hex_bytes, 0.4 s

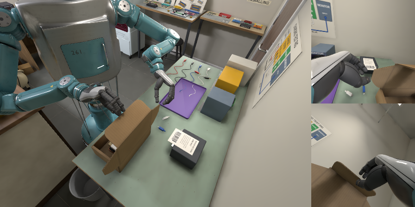R -96 398 312, 74 48 -46, 41 -88 -26, 16, tips 16 33 124, 21 65 126, 4 63 126. L 58 476 441, -23 65 -73, -95 0 31, 16, tips 15 -31 124, 21 -62 126, 4 -62 125. Base. Camera 644, 5 74 67, 100 -7 0

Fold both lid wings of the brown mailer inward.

5597EE766A8B95499CD578008008007FE7F28027FF7F4801800800800800800800D47800800800800800800800800800800800800
